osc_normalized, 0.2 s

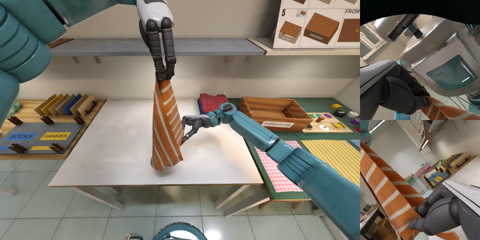R 412 -6 985, -86 50 -14, 50 87 0, 0, tips 15 38 125, 21 49 125, 5 48 126. L 404 36 1224, -24 -10 -97, 89 38 -26, 0, tips 15 -43 124, 22 -50 126, 5 -48 125. Base. Head 0 46. Camera 159 0 1338, 70 0 -72, 0 -100 0

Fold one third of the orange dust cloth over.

[0.000, 0.000, 0.000, 0.000, 0.000, 0.000, 1.00, 0.000, 0.000, 0.000, 0.000, 0.000, 0.000, 0.000, 0.000, 0.000, 0.000, 0.000, 0.000, 0.000, 0.000, 0.000, 1.00, 0.000, 0.000, 0.000, 0.000, 0.000, 0.000, 0.000, 0.000, 0.000, 0.000, 0.000, 0.000, 0.000, 0.000]
